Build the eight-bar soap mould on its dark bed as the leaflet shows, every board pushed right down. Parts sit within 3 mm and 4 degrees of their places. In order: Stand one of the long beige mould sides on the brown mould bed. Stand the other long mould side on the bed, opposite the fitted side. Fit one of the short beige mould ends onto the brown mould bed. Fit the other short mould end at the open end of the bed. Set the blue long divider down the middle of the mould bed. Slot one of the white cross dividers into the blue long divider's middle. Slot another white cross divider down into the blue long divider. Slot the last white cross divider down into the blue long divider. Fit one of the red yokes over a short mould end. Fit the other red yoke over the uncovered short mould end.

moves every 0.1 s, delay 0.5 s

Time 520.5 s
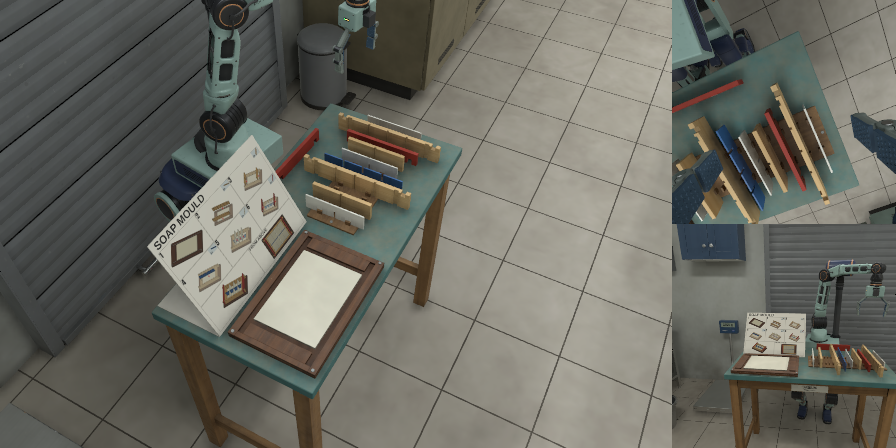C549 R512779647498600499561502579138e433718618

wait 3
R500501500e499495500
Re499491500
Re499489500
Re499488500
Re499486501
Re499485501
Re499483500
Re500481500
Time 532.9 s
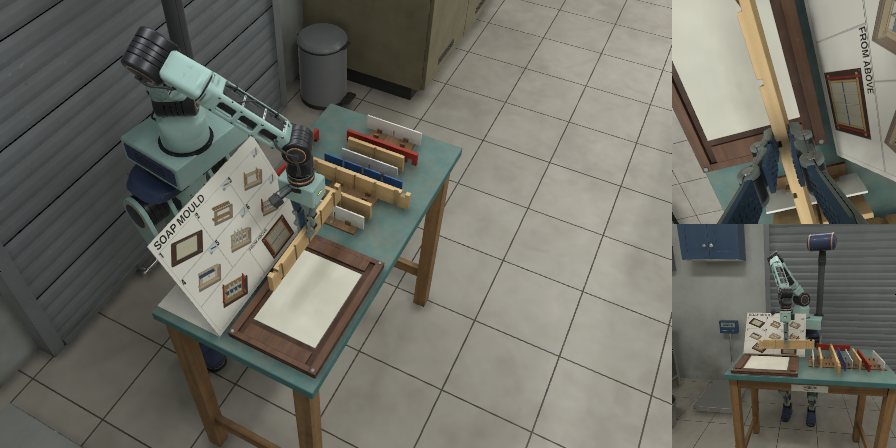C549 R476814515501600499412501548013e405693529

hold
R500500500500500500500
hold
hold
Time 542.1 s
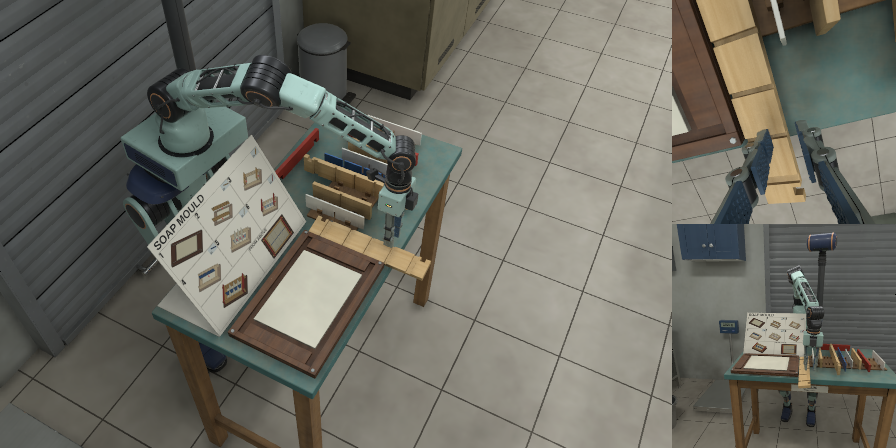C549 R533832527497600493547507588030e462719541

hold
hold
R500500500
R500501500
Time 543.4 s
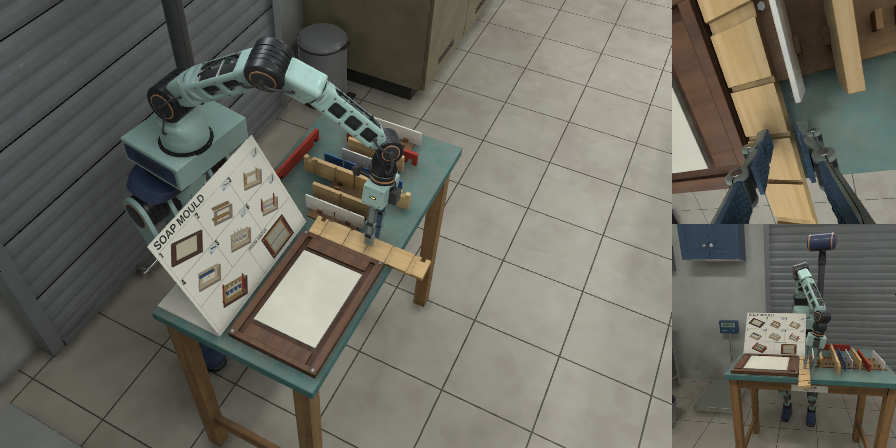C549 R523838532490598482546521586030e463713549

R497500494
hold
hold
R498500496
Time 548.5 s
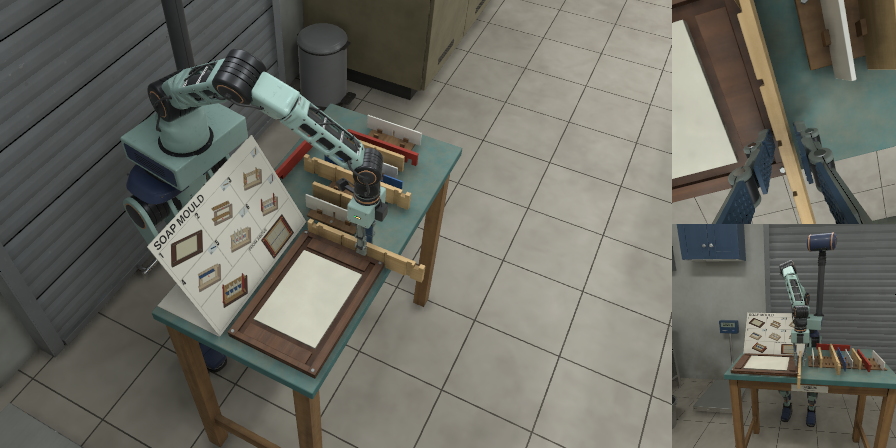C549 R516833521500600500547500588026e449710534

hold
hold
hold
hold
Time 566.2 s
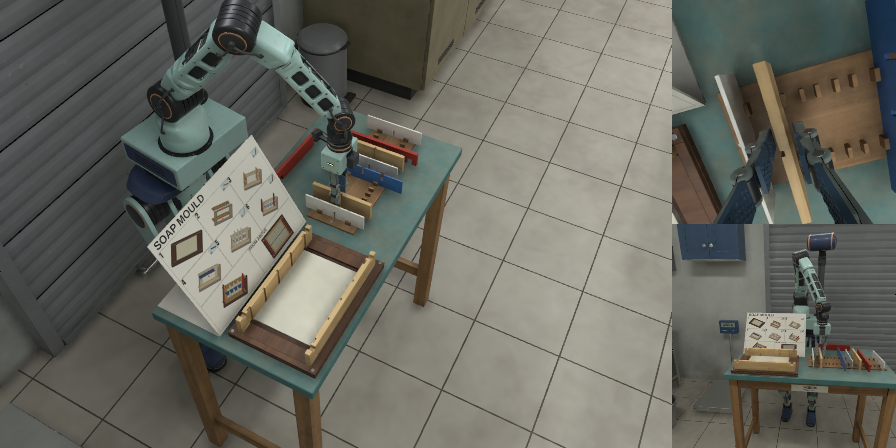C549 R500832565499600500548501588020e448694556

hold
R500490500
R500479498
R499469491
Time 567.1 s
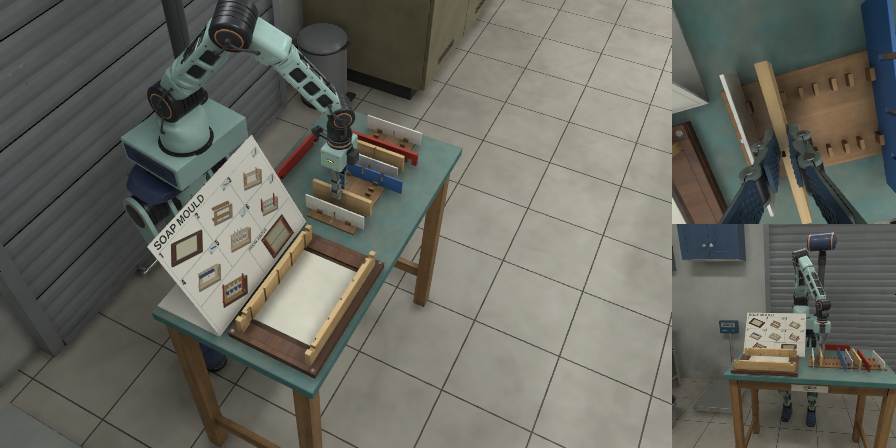C549 R500828565499600500548501588011e445692557

R494497446501500500500
R494500447
R494503452
R495504461
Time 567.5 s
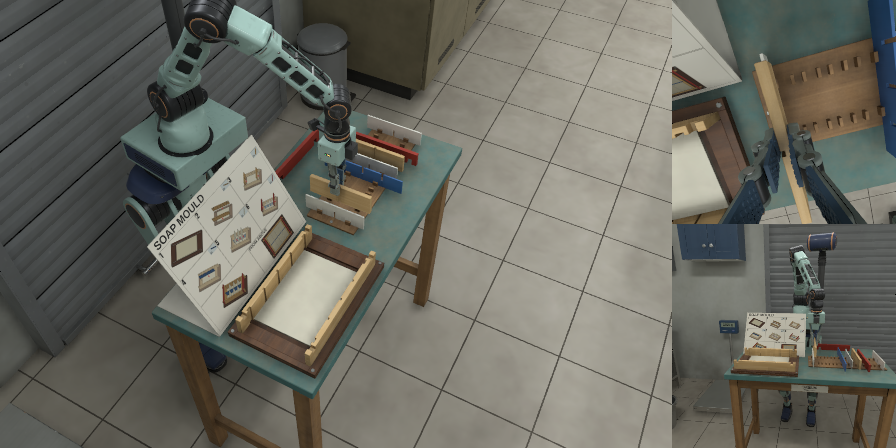C549 R498813552499600499547501588011e434686555

R496505473499500499500
R498506484
R499504493
hold
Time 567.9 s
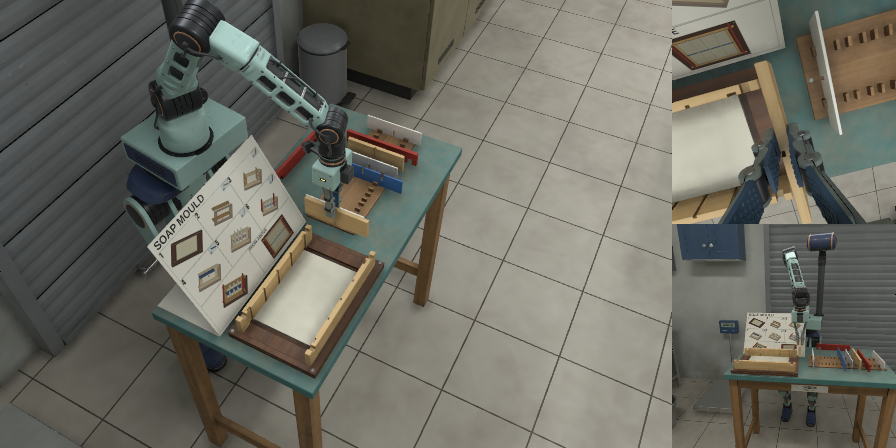C549 R495811529499600502548499588011e429689545

hold
hold
R501504500500500501500
R501507501
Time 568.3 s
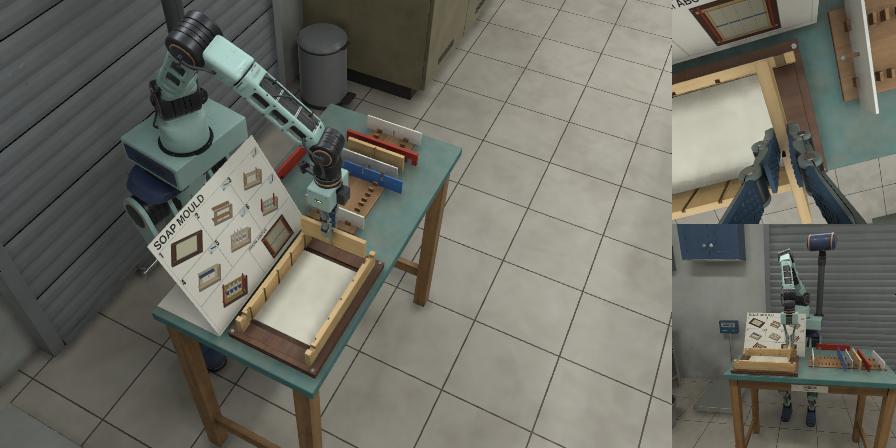C549 R493813516500600501547499588011e428692540

R500507501500500501500
R499505500
R500505500
R501506500
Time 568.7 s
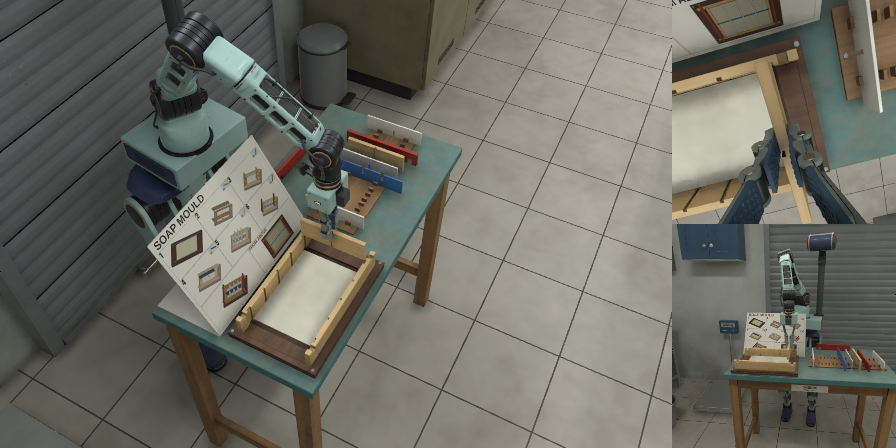C549 R493814516500600501547499588011e428692539

R500509500
R500513500
R500517501
R500519501
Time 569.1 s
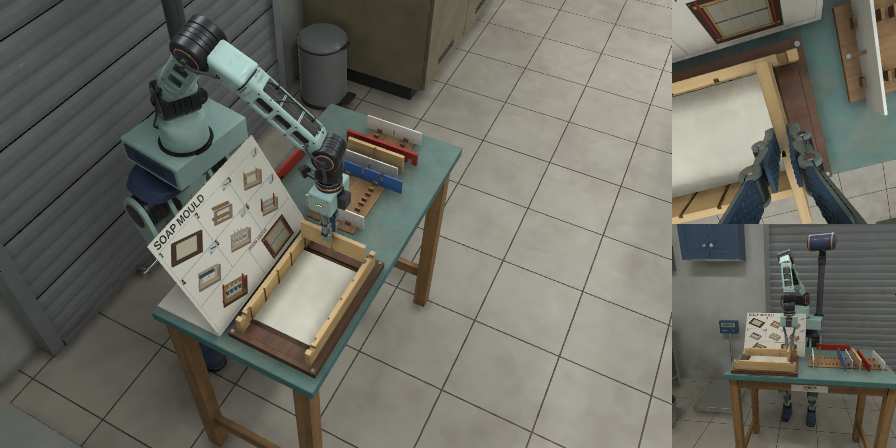C549 R493816516498600501547500588011e430693538

R500516500e505508493
R500513500e503507493
R500510500
R500508500
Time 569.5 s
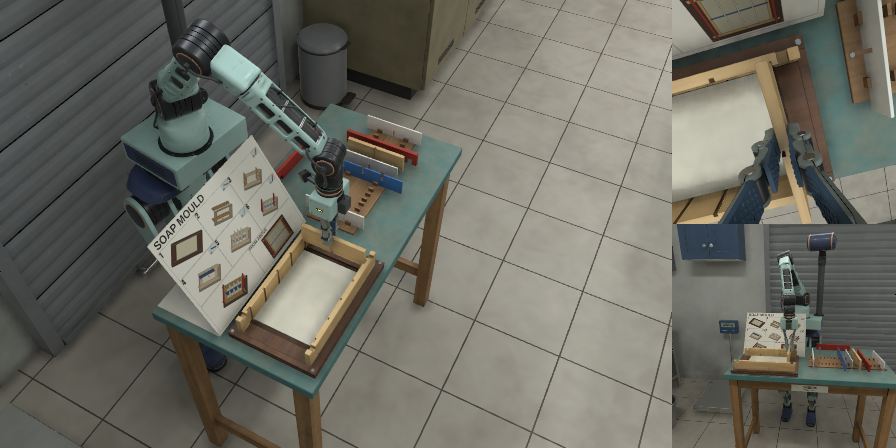C549 R493821516499600501547500588011e431695537

R500507500
R500507500
R500504500
hold
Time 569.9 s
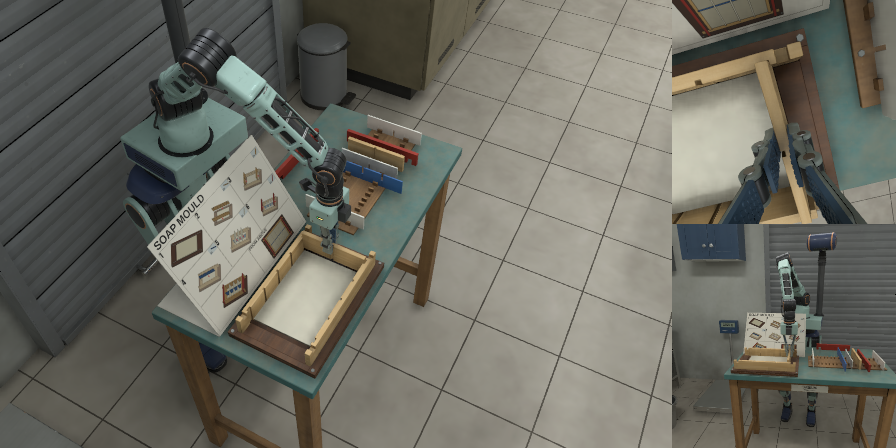C549 R493828516498600501547500588011e434699534

hold
R500502500
R500501500500500500513
hold
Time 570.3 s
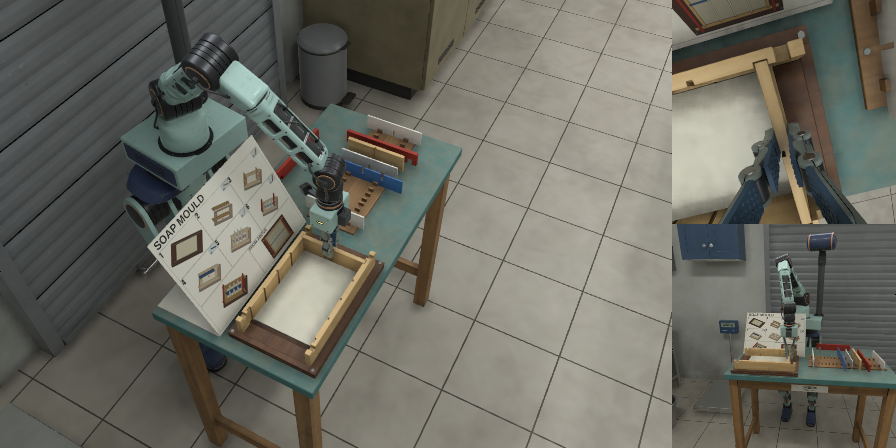C549 R493831516499600501547500588011e435700533

hold
hold
hold
hold
R500489500
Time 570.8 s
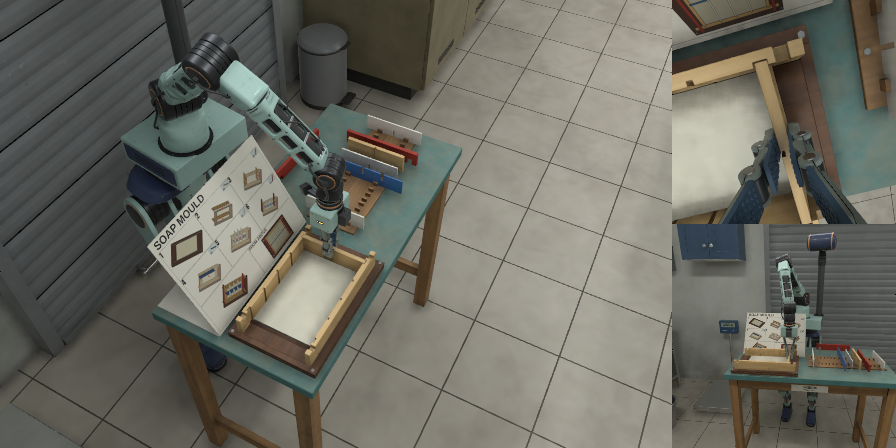C549 R493831516498600501547500588014e435700533

R500477500
R501465503
R504460510
R510468528
R516481546
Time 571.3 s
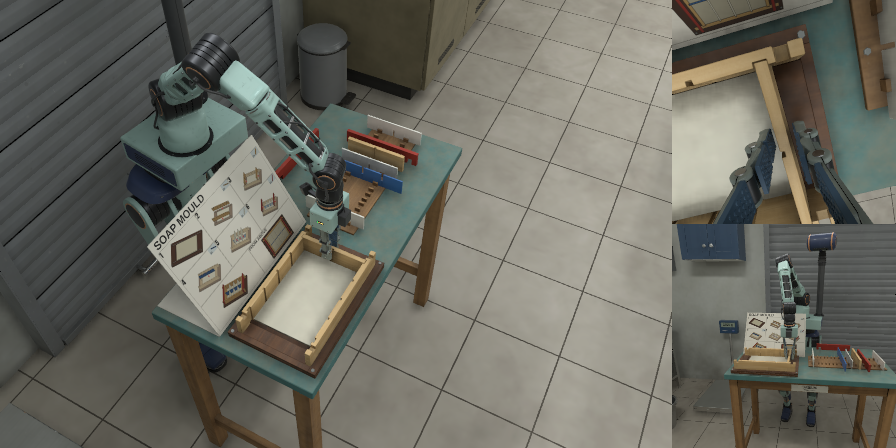C549 R493831516498600501547500588024e435700533

R518493554
R519498557e514497518
R519500556e515500516
R518500555e516501517
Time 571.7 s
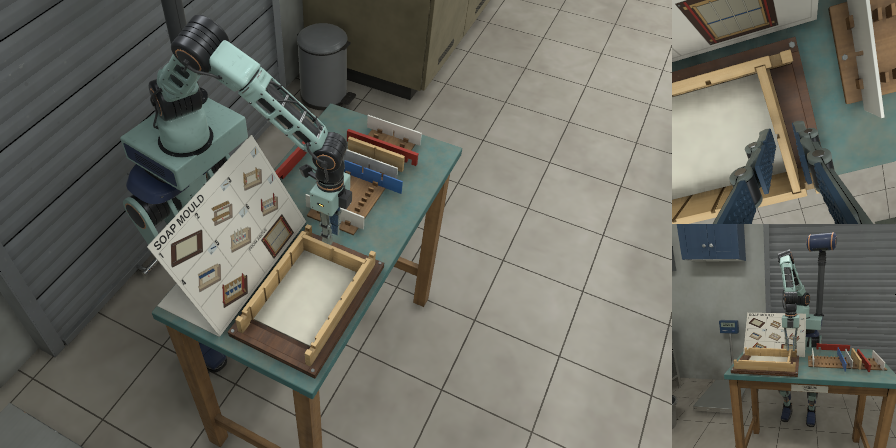C549 R495816519499600501547500588024e431693539

R519500556e517501518
R519500556e518503519
R519501556e519504520
R518500555e519505520
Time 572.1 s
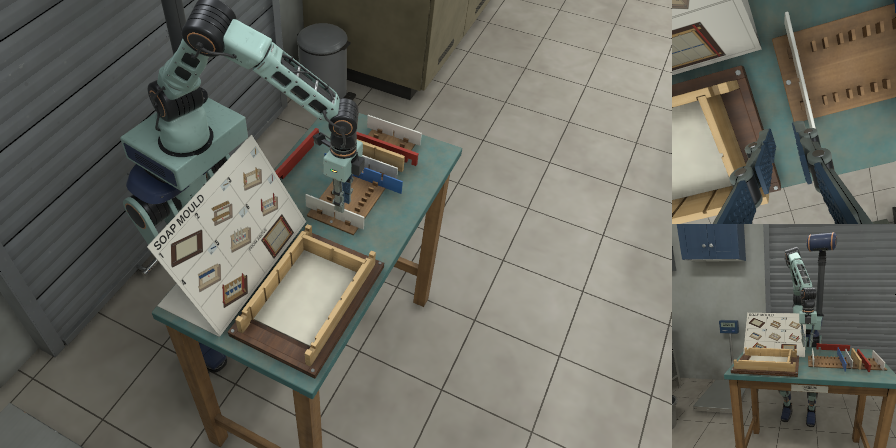C549 R503812543499600500547500588024e435689549

R519500555500500499500e520507520
R519501555
R518502555
R517505553
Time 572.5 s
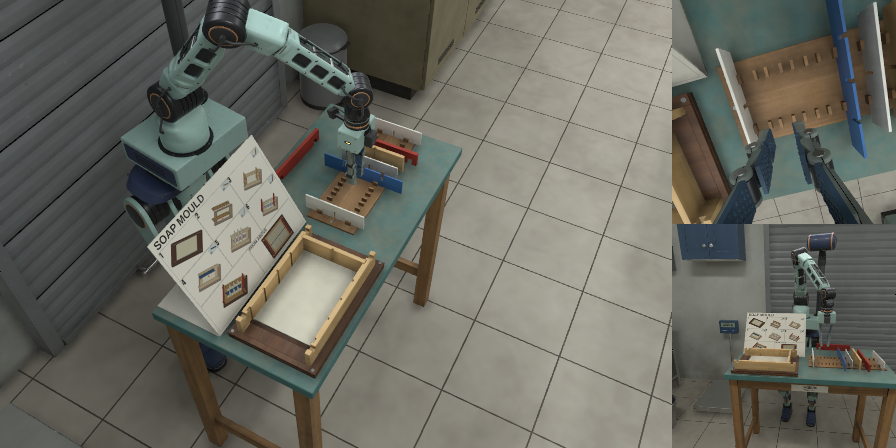C549 R512813567499600500547500588024e443690557

R515512545
R512518536
R508518521
R504516509
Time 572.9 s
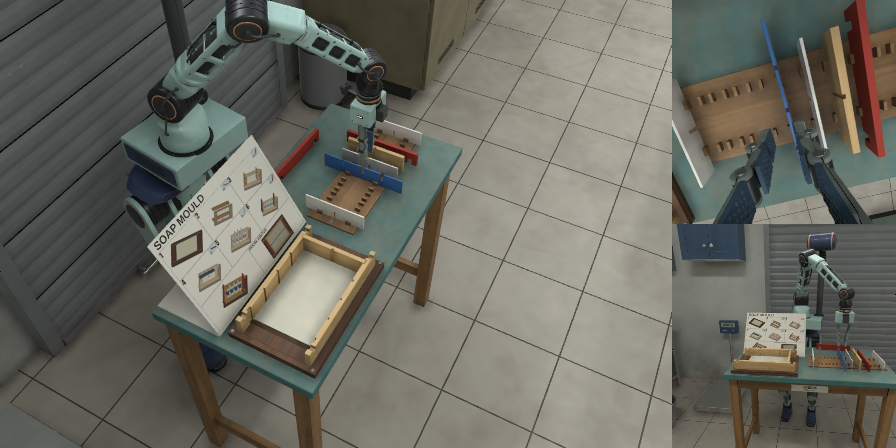C549 R520813592499600500547501588024e452694566

R501509502
hold
R499500500
hold
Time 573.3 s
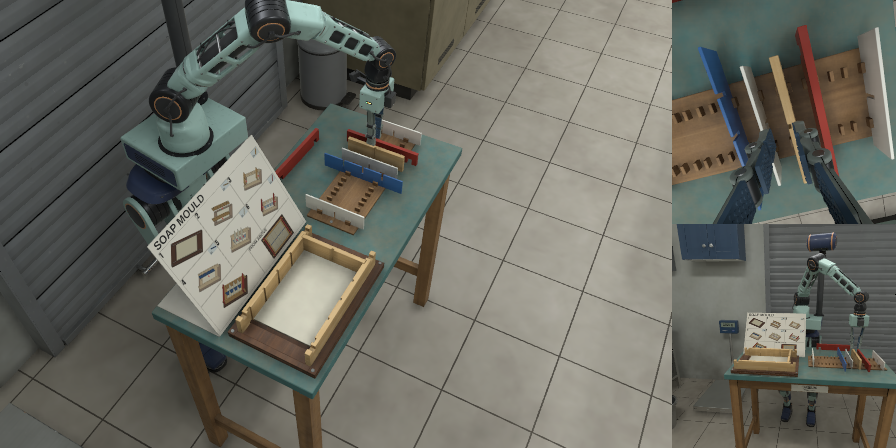C549 R527819610499600500547500588024e462700576

R500501500
R499506500
R498513501499500501500
R498518501e508509501
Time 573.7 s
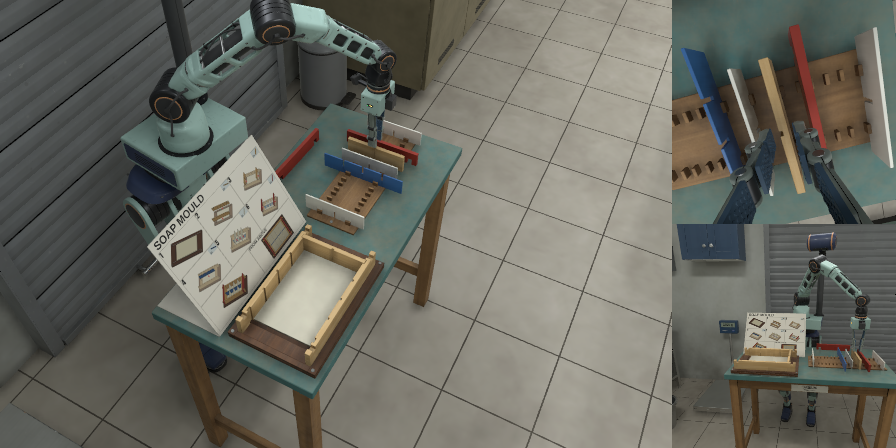C549 R528822611500600500547500588024e464703578

R498518502e507509499
R498515501
R499510500
R500505500
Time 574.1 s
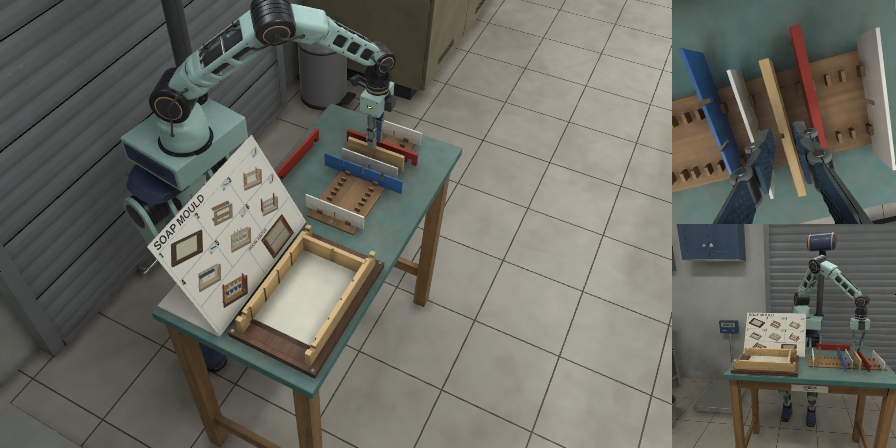C549 R527824611500600500547500588024e465703578

R500503500
hold
hold
R500500500500500500476
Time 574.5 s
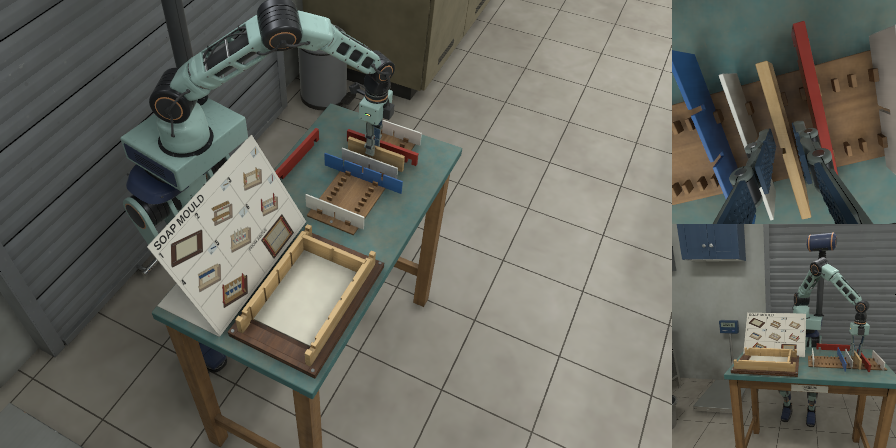C549 R526831612499600499547501588024e468707578

hold
hold
hold
hold
hold
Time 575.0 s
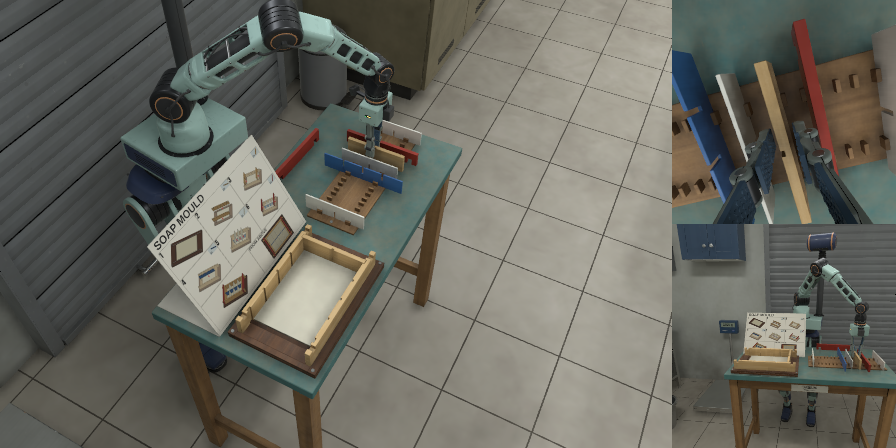C549 R526832612499600499547501588024e468708578

hold
hold
R500488499
R500475498
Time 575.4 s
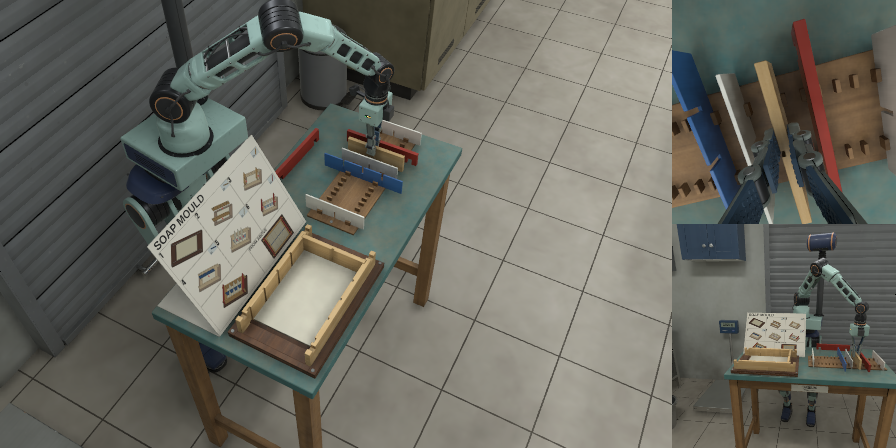C549 R526832612499600499547501588011e468708578

R498464493
R494459484500502500500
R488466467500508500500
R482477452500515500500
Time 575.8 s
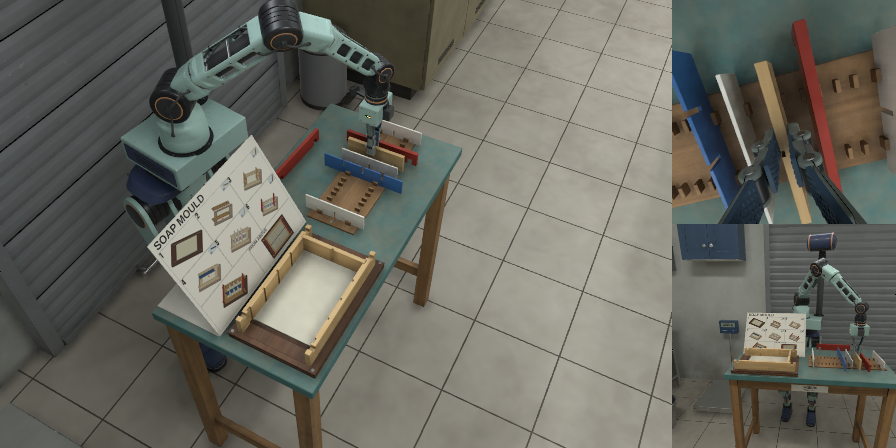C549 R526832612499600499547501588011e468708578

R480487444500522501500
R479493443500527501500
R480497444500530501500e478488485
R480499446499532501500e481490487
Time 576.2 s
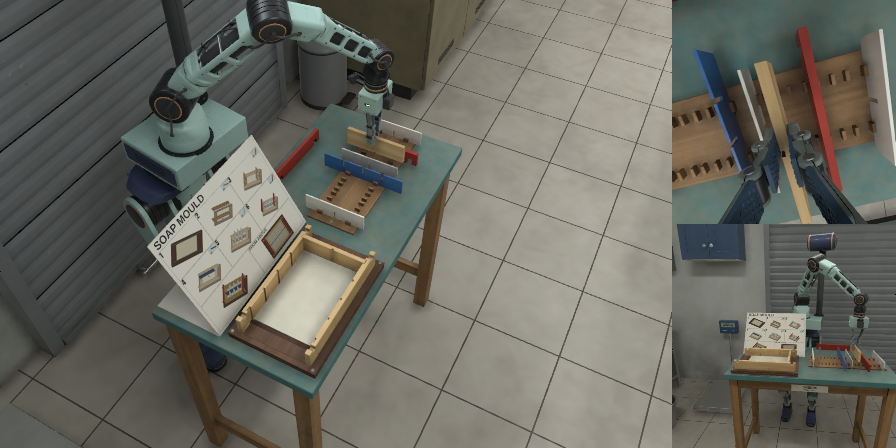C549 R525818608500600499548501588011e461699576

R480500448499533501500
R481500448499534501500
R482500449500536501500
R481500449500537500500
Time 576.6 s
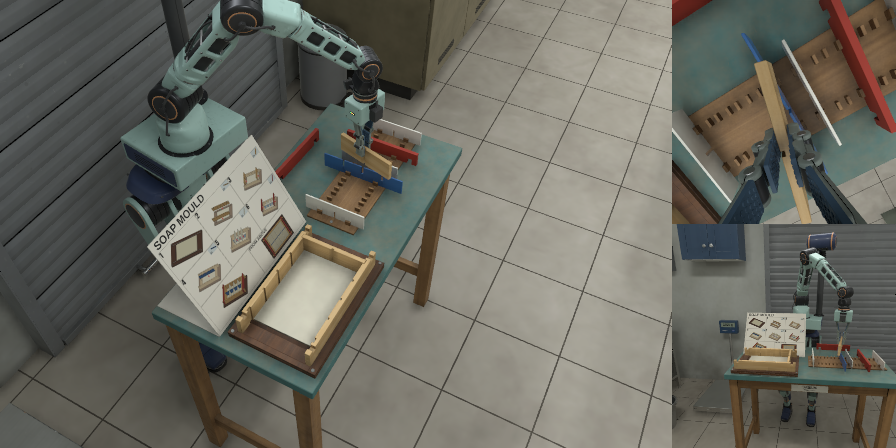C549 R516811586500600500573500568011e448690569

R481500449499537500500
R482500450499537501500
R482500451499537501500
R482500452499537500500
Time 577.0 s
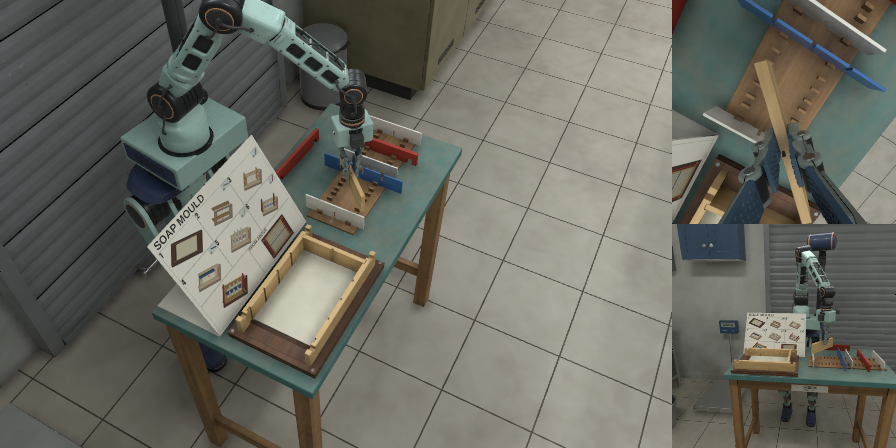C549 R507811562500600500597500524011e440686564

R481500451499537500500
R481500450500537500500
R482501450500536500500e498506484
R481500449499536501500e499507483
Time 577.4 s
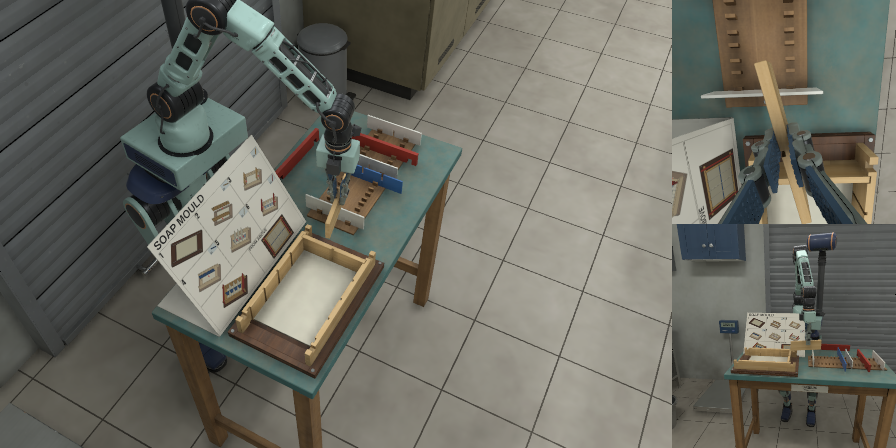C549 R498811540500600501594500466011e436685561

R481500449499535501500
R480500448499535500500
R480501447499533500500
R480501445499532500500
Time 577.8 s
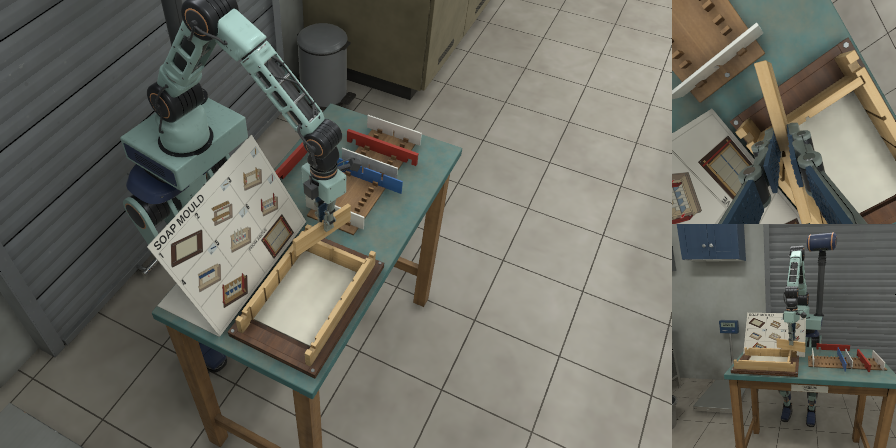C549 R490811518501600501561500421011e434686556

R479502444499530500500
R479502444499527500500
R481503449499520500500
R483504458499513501500
